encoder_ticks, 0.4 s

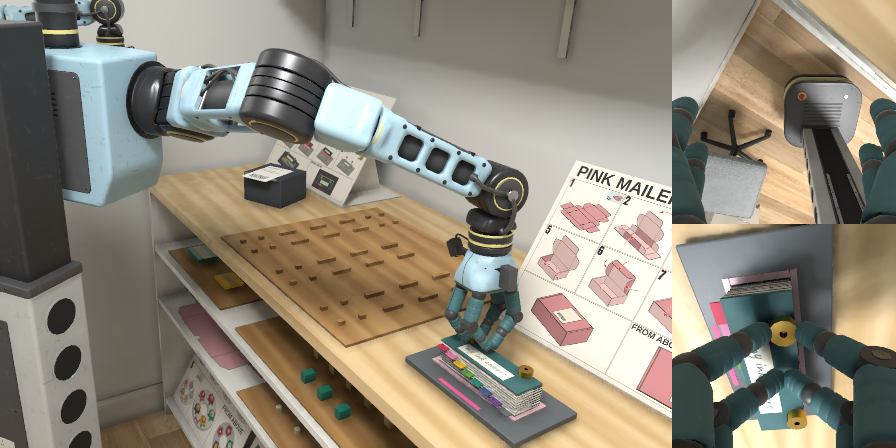R joints 66 129 -99 83 105 -65 -7, 76 -714 65, -5 -5 -100, 74 -67 0, 14, tips 19 -15 130, 19 15 131, -19 6 127, -19 -6 127. L joints 109 59 -91 114 -75 100 -34, 416 222 237, 0 0 -100, 0 -100 0, 112, tips 19 66 131, 19 -66 131, -19 -66 131, -19 66 131. Torso joints 660. Base. Camera -737 -813 538, 86 35 -36, 39 -92 4
2801,3514,923,2996,3241,1312,1966,14,19,-15,130,19,15,131,-19,6,127,-19,-6,127,3284,2720,1011,3348,1195,3181,1666,112,19,66,131,19,-66,131,-19,-66,131,-19,66,131,660,0,0,2048

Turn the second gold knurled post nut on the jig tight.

2786,3512,925,2994,3253,1308,2088,0,19,-7,127,19,0,125,-19,1,125,-19,-1,125,3284,2720,1012,3349,1195,3181,1666,112,19,66,131,19,-66,131,-19,-66,131,-19,66,131,660,0,0,2048
